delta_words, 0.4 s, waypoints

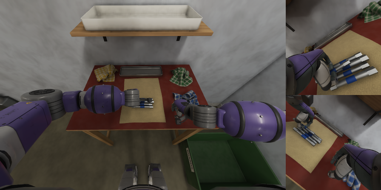R 185 505 236, 0 100 0, -10 0 99, 24, tips 15 27 125, 21 66 125, 4 66 125, -13 66 121. L -45 539 338, 0 100 0, 12 0 -99, 2, tips 18 -34 106, 18 -57 108, 7 -45 64, -10 -42 58. Base. Head 0 54. Camera 568, 0 81 58, 100 0 0

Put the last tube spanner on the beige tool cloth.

R left 1 open 1t499500500i500500500m500500500r500500500 L right 36 down 7 near 5 cw 8 close 2t500497498i500505497m500500500r500501501 B500500500 E497495
